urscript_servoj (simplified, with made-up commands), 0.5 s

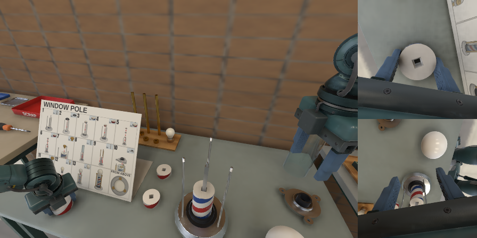R joints -2 140 5 125 -45 66 123, 330 -310 290, -1 0 -100, -100 9 1, 64. L joints 94 51 -125 99 -114 59 -83, 490 325 15, 24 19 -95, 61 -79 0, 57. Torso joints 316. Base. Head -8 32. Camera 118 -12 546, 84 -12 -53, -14 -99 0
right: servoj([-0.0294, 2.4418, 0.0897, 2.1768, -0.7833, 1.1513, 2.1449])
right: rq_move(106)
left: servoj([1.6365, 0.8981, -2.1821, 1.7352, -1.9881, 1.0215, -1.4509])
left: rq_move(123)
set_torso([0.316])
set_base([0.000, 0.000, 0.0000])
set_head([-0.1362, 0.5586])

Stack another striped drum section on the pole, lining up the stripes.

right: servoj([-0.0291, 2.4410, 0.0888, 2.1767, -0.7838, 1.1513, 2.1443])
left: servoj([1.7287, 0.9090, -2.0903, 1.8260, -1.8624, 1.1803, -1.2355])
left: rq_move(127)
set_base([0.000, 0.000, 0.0003])
